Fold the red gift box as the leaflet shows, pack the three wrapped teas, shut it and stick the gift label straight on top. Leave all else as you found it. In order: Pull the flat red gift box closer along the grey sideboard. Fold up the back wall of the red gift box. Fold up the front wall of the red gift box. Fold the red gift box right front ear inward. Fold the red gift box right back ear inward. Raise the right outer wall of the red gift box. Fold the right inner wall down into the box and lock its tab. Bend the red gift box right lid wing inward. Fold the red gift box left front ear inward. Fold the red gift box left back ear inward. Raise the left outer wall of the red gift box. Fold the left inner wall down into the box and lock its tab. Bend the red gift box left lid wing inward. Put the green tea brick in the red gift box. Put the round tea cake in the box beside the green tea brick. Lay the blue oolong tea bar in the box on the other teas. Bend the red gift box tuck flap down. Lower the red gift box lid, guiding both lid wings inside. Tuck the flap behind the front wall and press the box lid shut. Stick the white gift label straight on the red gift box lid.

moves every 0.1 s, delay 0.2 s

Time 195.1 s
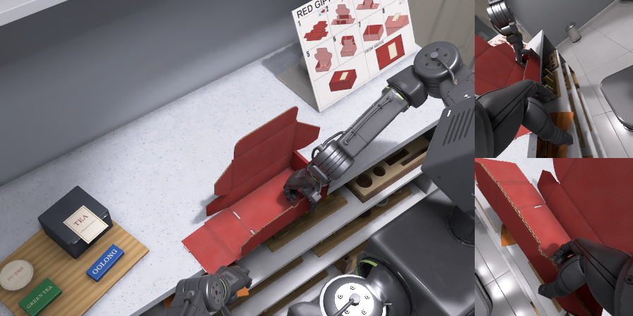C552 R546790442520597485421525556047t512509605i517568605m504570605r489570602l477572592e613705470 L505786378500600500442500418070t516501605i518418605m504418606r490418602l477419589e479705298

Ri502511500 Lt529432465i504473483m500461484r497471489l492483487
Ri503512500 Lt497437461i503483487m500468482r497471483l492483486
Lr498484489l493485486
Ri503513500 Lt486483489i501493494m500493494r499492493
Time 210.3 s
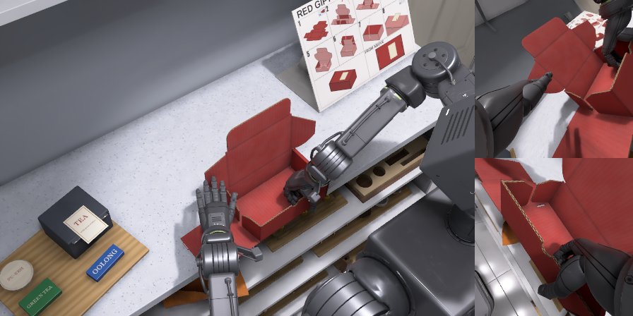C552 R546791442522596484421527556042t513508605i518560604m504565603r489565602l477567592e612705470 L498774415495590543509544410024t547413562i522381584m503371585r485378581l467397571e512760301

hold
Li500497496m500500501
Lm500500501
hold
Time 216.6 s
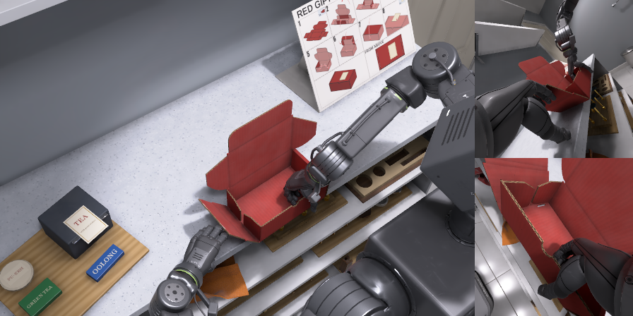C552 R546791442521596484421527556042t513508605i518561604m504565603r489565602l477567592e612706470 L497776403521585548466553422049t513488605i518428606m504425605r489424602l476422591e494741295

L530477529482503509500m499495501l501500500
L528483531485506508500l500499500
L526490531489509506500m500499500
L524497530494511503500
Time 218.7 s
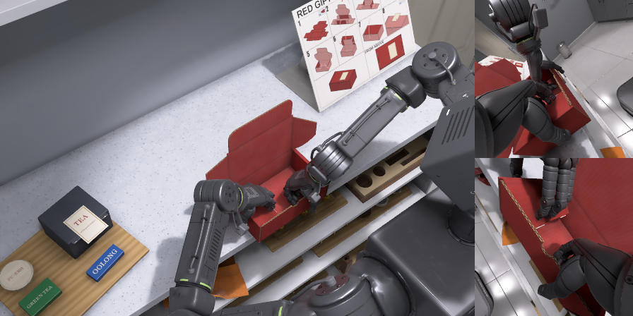C552 R546791442521596484421527556042t513508605i518561604m504565603r489565602l477567592e612706470 L518781427505600504422507438059t513496604i518425605m503424605r489424602l477424591e486748341

L499506506t500494500i500507500m500505500r500505500l500505500
L498508503t500495500i500500501m500499500r500505500l500504500
L497511500t500495500i499503500m500501500r500505500
L497513498t500492500i499504500m500501500l500501500
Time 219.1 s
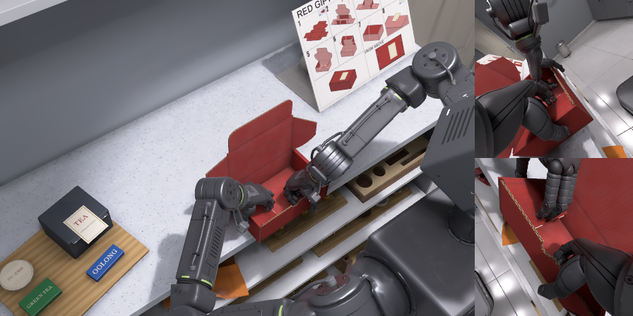C552 R546791442521596484421527556042t513508605i518561604m504565603r489565602l477567592e612706470 L517783428504600503422505438049t513490604i518430605m504428605r489431602l477432592e486748342

L497513498i499506500m500503500
L497512498t500494500i500505500m500503500r500503500l500501500
L497511498t500494499i500505500m500503500r500503500l500503500
L497511498t500494499i500505500m500503500r500504500
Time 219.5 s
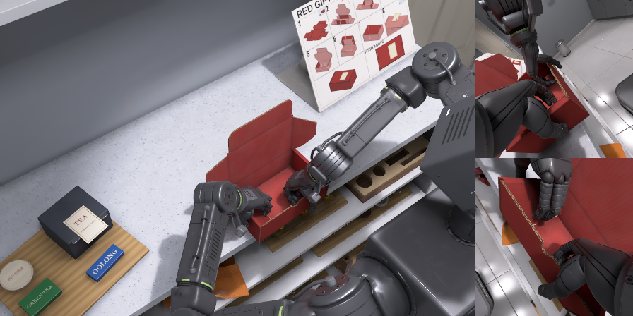C552 R546791442521596484421527556042t513508605i518561604m504565603r489565602l477567592e612706470 L516786428504600503422505438041t513485604i518434605m504430605r489434602l477433592e487749341

L496511497t500494499i500505500m500503500r500503500l500503500
L496510497t500494500i500505500m500504500r500503500l500503500
L497508498t500493499i500506499r500503500l500503500
L497506498t500493499i500507499m500504500r500503500l500503500
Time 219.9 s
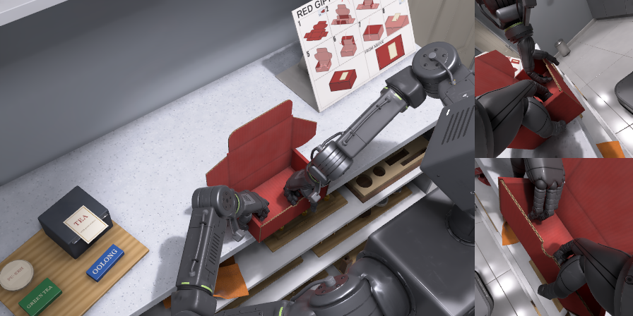C552 R546791442521596484421527556042t513508605i518561604m504565603r489565602l477567592e612706470 L515790427503600503422505438031t513480604i518438605m504433605r489438602l477437592e487749340

L497504498t500492498i500508498m500505499r500503500l500503500
L496504497t501491498i500509498r500502500l500503500
L496503497t501491498i499511498m500504499r500503499
L496503497t501491498i499512498r500504499
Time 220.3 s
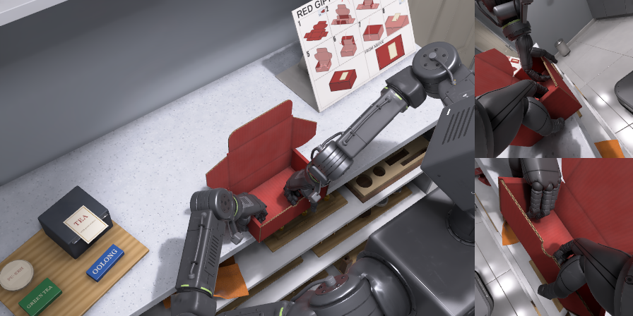C552 R546791442521596484421527556043t513508605i518561604m504565603r489565602l477567592e612706470 L514790426504600504422505438025t513476603i518439605m504438605r489439602l477440592e487749339

L496502497t501491498l500501500
L496502497t501490497i500514497m500504499
L496501497t501489497i500515497m500505499r501504499
Lt501489496i500516496r501505499l500502500
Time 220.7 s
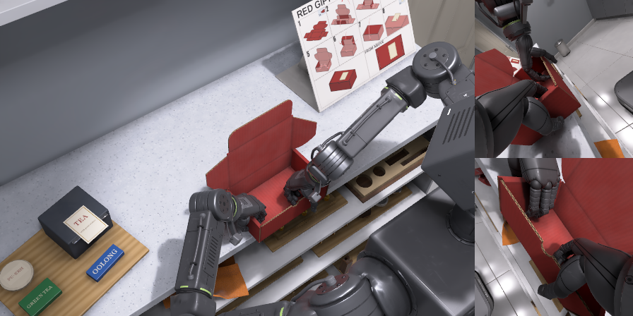C552 R546791442521596484421527556043t513508605i518561604m504565603r489565602l477567592e612706470 L514790426504600504422505438023t513474603i517439605m504438605r489439602l477441592e487749339

Lt501488496m500506499
L497500498t501487496i499517496
Lt501487495i499518495
Lt501486495m500507498
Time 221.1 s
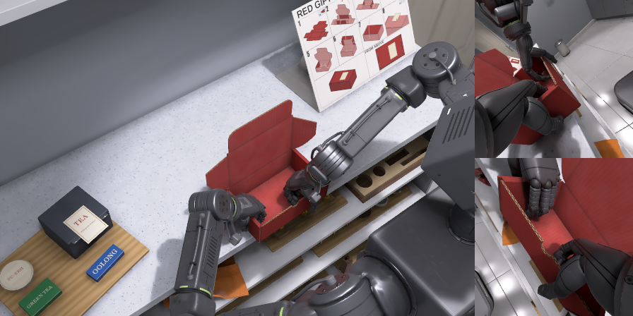C552 R546791442521596484421527556043t513508605i518561604m504565603r489565602l477567592e612706470 L514790426504600504422505438021t513473603i518439605m504438605r490439602l476441592e487749339

Lt502483494i500520495m500508498r500505499l501503499
Lt502482493i500519494m500507498r500505499l501503499
Lt502482493i499519494m500507498l500502500
Lt502481492i499518494m500506499r500504499
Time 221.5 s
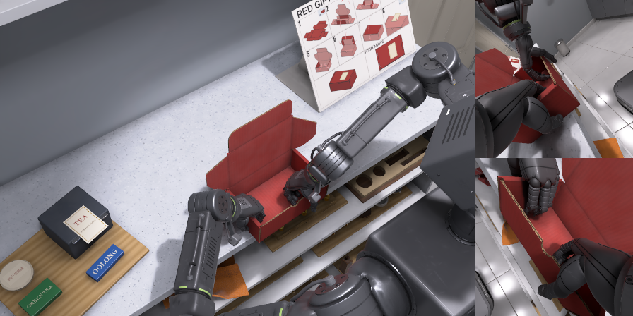C552 R546791442521596484421527556042t513508605i518561604m504565603r489565602l477567592e612706470 L513790426504600503422505438013t513470602i518445605m503443604r490443601l477444591e487749338

Lt502480491i499517494m500505499r500502500
Lt502479490i499516494m500504499l500502500
Lt503478490i499516494m500505499r500501500
Lt503477489i499517493r500502500
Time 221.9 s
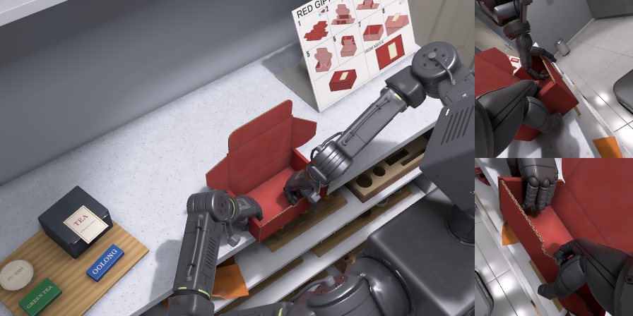C552 R546791442521596484421527556042t513508605i518561604m504565603r489565602l477567592e612706470 L513791425503600503422505438005t513466602i518450604m503448603r490446601l477445592e487749338

Lt503476487i499518492m500506498l500502500
Lt503474485i497520491m500507497
L501499500497500497500t503473485r500502500l500502500
L500498500493501492500t504475487i499519492
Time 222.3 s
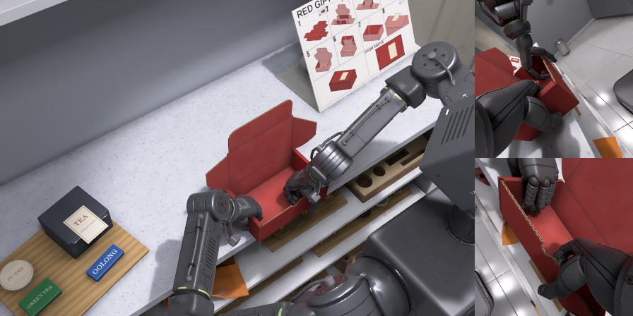C552 R546791442521596484421527556042t513508605i518561604m504565603r489565602l477567592e612706470 L513790425503600503422505438004t513466602i517451604m503449603r490448601l477448592e487749338

L500498501488501486500t504476488m501506498l500502500e497494517
L500498500486502483500i499518492r500502500e495490521
L501498500485502482500t503477489i496517492m501505498e494488523
L501499499486502482500e495489523
